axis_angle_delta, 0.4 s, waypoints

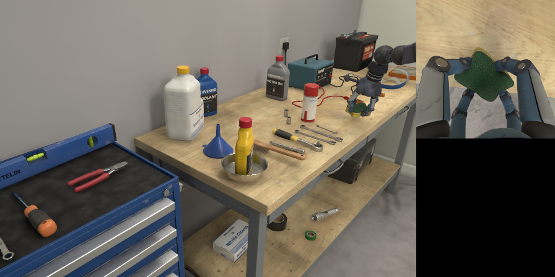R 227 18 60, 27 2 -96, -5 -100 -3, 60, tips 0 -38 146, 29 0 146, 0 38 146, -31 0 146. Base. Camera -876 1050 609, 85 -28 -44, -32 -95 -1

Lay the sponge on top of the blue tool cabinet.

position: -0.6 0.4 1.1; rotation: 0.10 -0.90 0.41 2.6; gripper: 4.6; thumb: 0.0 0.7 -0.2; index: -0.7 0.0 -0.2; middle: 0.0 -0.9 -0.2; ring: 0.7 0.0 -0.2
base: 0.0 0.0 0.0
